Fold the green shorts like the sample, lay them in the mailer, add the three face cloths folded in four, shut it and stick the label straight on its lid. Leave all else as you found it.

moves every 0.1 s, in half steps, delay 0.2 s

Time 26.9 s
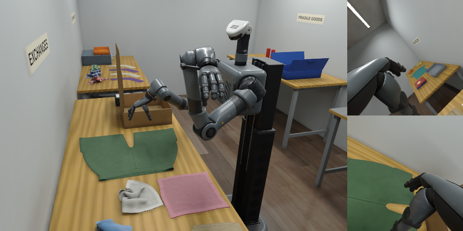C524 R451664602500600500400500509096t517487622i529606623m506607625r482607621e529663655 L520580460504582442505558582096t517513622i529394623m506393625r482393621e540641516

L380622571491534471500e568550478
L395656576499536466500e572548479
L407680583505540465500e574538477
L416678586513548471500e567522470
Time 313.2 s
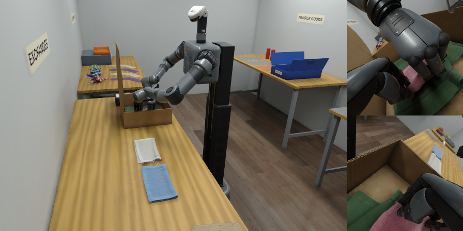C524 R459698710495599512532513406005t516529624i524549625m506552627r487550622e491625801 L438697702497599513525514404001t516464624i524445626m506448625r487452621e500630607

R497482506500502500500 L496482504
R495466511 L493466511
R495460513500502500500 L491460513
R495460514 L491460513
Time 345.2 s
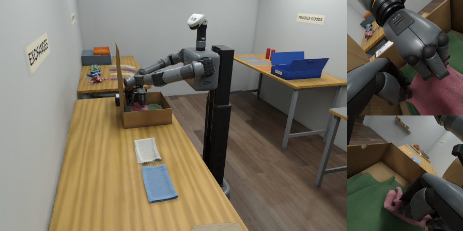C524 R441693736504598483525483405004t515534624i524553626m506557625r487550622e499622813 L419692729503599490525489404002t517466624i524446626m506449625r487453621e478616645

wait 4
R507474485 L503474484
R511448469498500500500 L507448467498500500500
R514436460496500498500e492472505 L510436459496500500500
R514436459 L510436459496500498500
R512438461496500498500 L508436461
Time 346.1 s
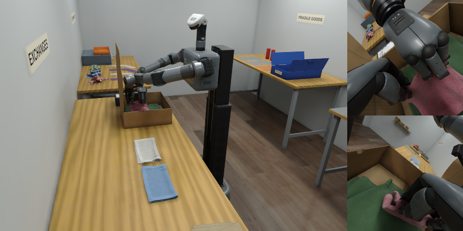C524 R442686731504598482525482405004t515534624i524554626m506557625r487550622e498618813 L421685725503599489525488404002t517466624i524446626m506449625r487453621e477611636

R511438463 L506438461498500498500
R512438459496500498500 L510438459498502498500e504460453
R516436452496500498500 L514436453
R517436450496500498500 L515434448
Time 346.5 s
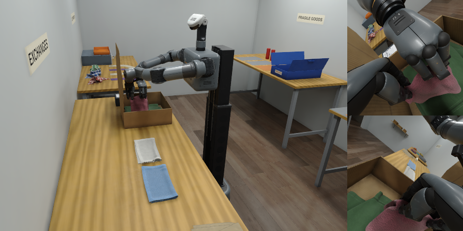C524 R445672723505598480525479405004t515534624i524554626m506557625r487550622e496614813 L423672716504599487525487404002t517466624i524447626m506449625r487453621e477604626

R517436450496500498500 L515436446
R517436450496500498500 L513436449
R517436450496500498500e475490490 L513434451
R517436450496500498500e473492488 L513434449e520462456
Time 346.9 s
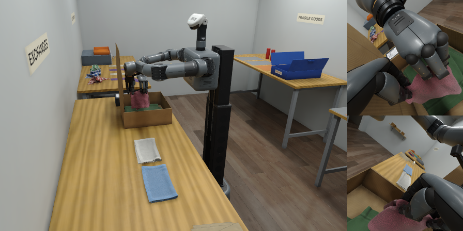C524 R448658712506597478524477406004t515534624i524554626m506557625r487550622e492613812 L426658706504599487525487404002t517466624i524447626m506449625r487453621e480597614

R517438448496500498500e470498485 L515440446
R526460435e462506475 L524460433500502500500
R537482418500500500500 L533482421502502500500
R540490410502502500500 L536492410502502500500
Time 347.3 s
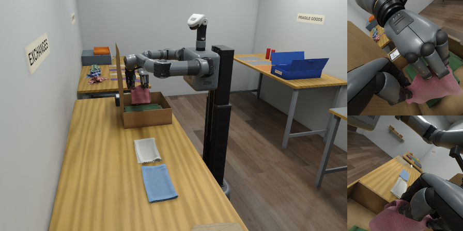C524 R451645701506597476524475406004t515535624i524553626m506557625r487550622e485612808 L429645694503599487525487404002t517466624i524447626m506449625r487453621e486590603

R540492408504502500500 L536492408502502500500
R542494410504502502500 L536494412504502500500
R542492414502502502500 L536494414502504500500e569492439
R542492414502502502500i498475488 L538494414502504500500
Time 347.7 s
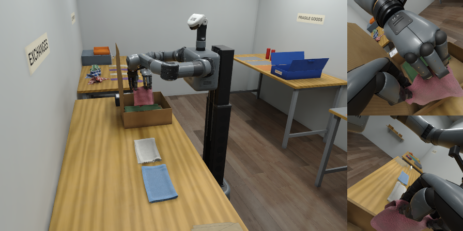C524 R459644682506597478523477405004t515535624i524553626m506557625r487549622e471617796 L436643676503599489524489403002t517466624i524447626m506449625r487453621e499591587

R540494416502504500500 L536494416502504500500
R541502420502506500500 L535502422504506500500
R541510426504508502500 L536510430506508499500
R540514430506508501500 L534514437508510501500
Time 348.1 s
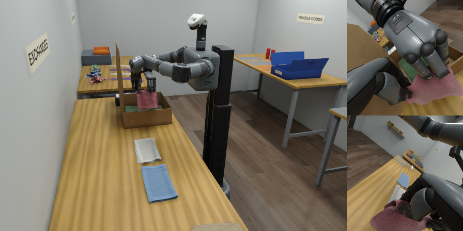C524 R467643663505598480521480404004t515534624i524553626m506557625r487550622e461622780 L444642658502600492521492403002t517466624i524447626m506449625r487453621e514590576

R540514430504508502500 L534514437508510501500
R540514430504510502500 L534514437506510501500e560492480
R538514434504510502500 L533514441506510499500e555488485
R524508460 L521508462504506500500
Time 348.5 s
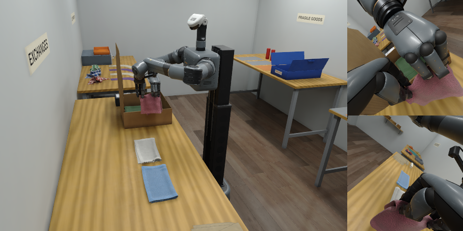C524 R474646648503599484515484402004t514534624i524552625m506557625r487549622e455626762 L452645644500600498515498401002t517466624i524446626m506449625r487453621e528590571

R511502487
R502500502500500500500 Lm500512494
hold
hold
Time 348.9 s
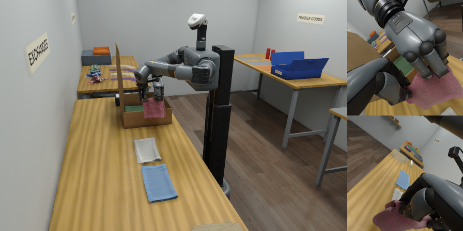C524 R478647640502599486512486402004t514534624i524552625m506557625r487549622e454627755 L455647637500600500512500401002t517466624i524446626m506449625r487453621e532589570

hold
hold
R502500500
hold
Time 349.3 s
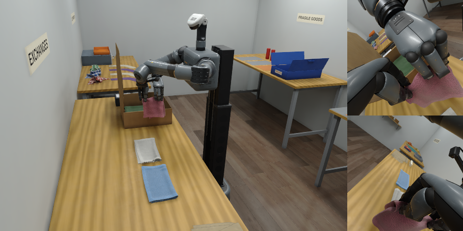C524 R478647641502599486512486402004t514534624i524552625m506557625r487549622e454626755 L455647637500600500512500401002t517466624i524446626m506449625r487453621e532589570

B500500507
B500500521
B500500540
R506500495 L501500494 B500500553
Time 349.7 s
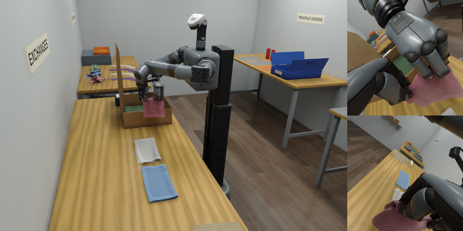C524 R479647640502599486513486402004t514534624i524552625m506557625r487549622e453627753 L456647636500600500513500401002t517466624i524446626m506449625r487453621e535589569

L503500494 B500500556
B500500549
B500500533
R499498506 L496498504 B500500513
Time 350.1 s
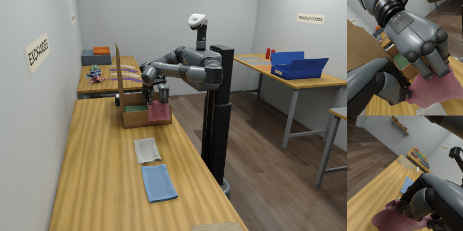C524 R489648628504599487528486405003t515534624i524552625m506556625r487549622e446627736 L467647621500600500528500404002t517466624i524446626m506449625r487453621e556589567

R497498506 L494498505
hold
hold
L500500498
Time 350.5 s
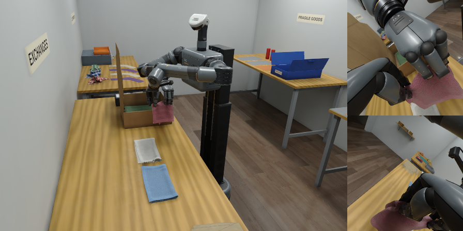C524 R492647626504599487532486406003t515534624i524552625m506556625r487549622e445626733 L470647618500600500532500405002t516466624i524446626m506449625r487453621e559589567

hold
hold
hold
R500500502 L500500502
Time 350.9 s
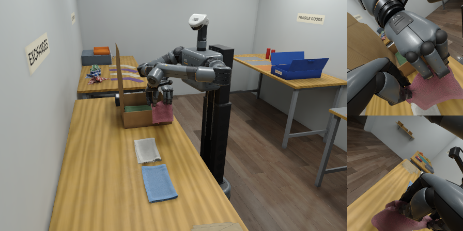C524 R492647626504599487531486406003t515534624i524552625m506556625r487549622e445626734 L470647618500600500531500405002t516466624i524446626m506449625r487453621e558589567

R500500500 L500500500
hold
hold
hold
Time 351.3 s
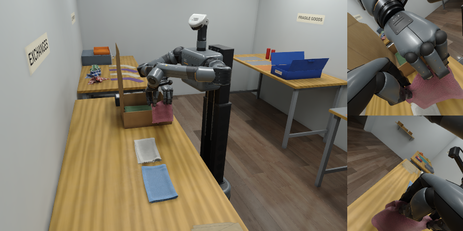C524 R491647626504599487531486406003t515534624i524552625m506556625r487549621e445627733 L470647618500600500531500405002t516466624i524447626m506449625r487453621e558589567

R516516480500502500500 L514516479500502500500
R532532457 L528532459
R539538446500502500500 L535538449500502500500
R539538444500504500500 L537538444500504500500
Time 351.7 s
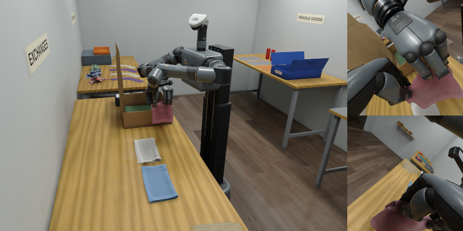C524 R493650623505599487531486406003t515534624i524552625m506556625r487549621e446629728 L472650615500600500531500405002t516466624i524446626m506449625r487453621e562589567

R539538446 L535538449500504500500
R538538450498504500500 L532536453500504500500
R536538452498504500500 L532536453500504500500
R536538450500504500500 L534538451500504500500
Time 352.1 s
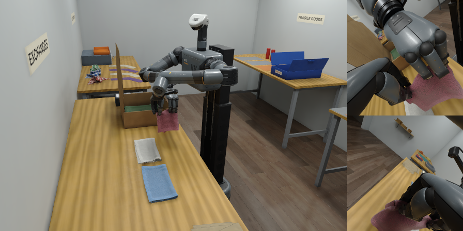C524 R501658611504599487529486405003t515534624i524552625m506556625r487549621e452633716 L479658604500600500529500404002t517466624i524446626m506449625r487453621e569589568

R537540448500504500500 L533538449498504500500
R537540448 L531538449498504500500
R526544459498502500500 L522544460
R516546472 L511546471
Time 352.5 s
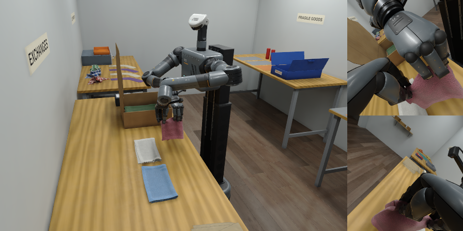C524 R508667600504599487526486404003t515534624i524552625m506556625r487549621e459637706 L486666593500600500526500403002t517466624i524446626m506449625r487453621e573589569

R507530485 L503528486
L500508496
hold
hold
